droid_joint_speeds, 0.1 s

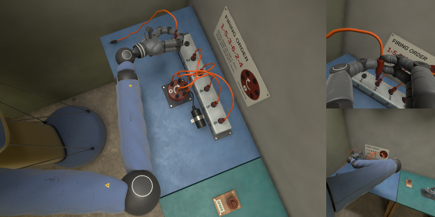R joints 76 36 -111 107 33 -66 142, 944 -73 270, 97 6 -24, 15 -92 36, 11, tips 0 -18 158, 15 16 159, -15 14 160. Torso joints 901. Base. Camera 651 -466 1121, 9 15 -98, 88 -48 0

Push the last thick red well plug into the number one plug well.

[-0.32, -0.28, -0.02, -0.64, 0.48, 0.44, 0.28, 1.00, 0.000, 0.000, 0.000, 0.000, 0.000, 0.000, 0.000, 0.000, 0.000, 0.003, 0.000, 0.000, 0.00]
